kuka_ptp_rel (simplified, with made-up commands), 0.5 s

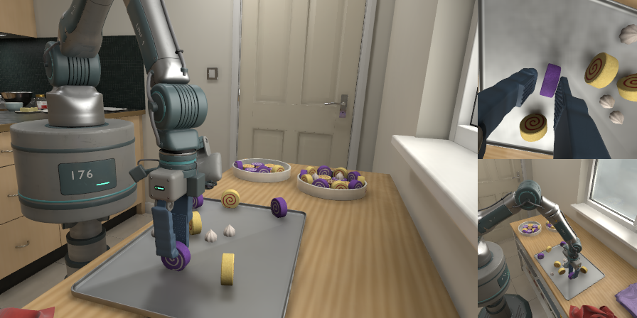R joints -8 51 97 0 32 -29, 598 76 50, -1 0 -100, -61 79 0, 30. Torso joints 231. Base. Camera 1081 -135 335, -79 56 -23, 57 82 3

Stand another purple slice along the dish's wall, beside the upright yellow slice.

PTP_REL {A1 0.32, A2 0.69, A3 -0.65, A4 -0.01, A5 -0.06, A6 -0.05}
GRIP(21.4)
